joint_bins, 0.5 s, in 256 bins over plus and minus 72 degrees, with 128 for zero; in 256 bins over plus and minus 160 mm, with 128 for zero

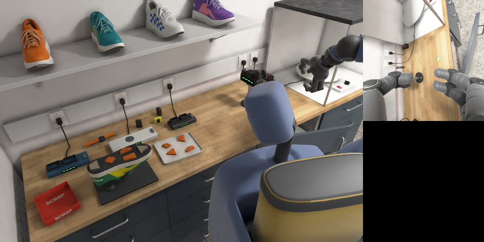R joints 15 135 18 139 -55 11 -28, 575 -395 1065, 67 -9 -73, -74 -14 -66, 42, tips 0 -33 158, 15 32 160, -15 32 160. Torso joints 373. Base. Camera -459 349 1680, 80 -10 -59, -16 -99 -4

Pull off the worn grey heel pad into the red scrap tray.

128 128 128 128 128 128 128 71 128 128 128 128 128 128 128 128 128 128 119 131 139
